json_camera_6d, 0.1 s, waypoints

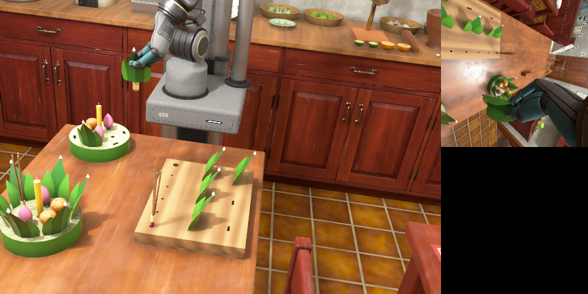R -177 -181 1003, -76 43 49, 4 78 -63, 1, tips 13 33 105, 18 46 106, 3 47 105. Camera 678, 9 -86 -49
{"arm": {"position": [-0.177, -0.181, 1.003], "rotation": [0.653, 0.455, 0.606, 0.040, 0.778, -0.627], "gripper": 0.001, "thumb": [0.013, 0.033, 0.105], "index": [0.018, 0.046, 0.106], "middle": [0.003, 0.047, 0.105]}}

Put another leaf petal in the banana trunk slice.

{"arm": {"position": [-0.208, -0.197, 1.026], "rotation": [0.684, 0.510, 0.521, -0.091, 0.769, -0.633], "gripper": 0.000, "thumb": [0.013, 0.037, 0.104], "index": [0.018, 0.043, 0.106], "middle": [0.003, 0.046, 0.105]}}
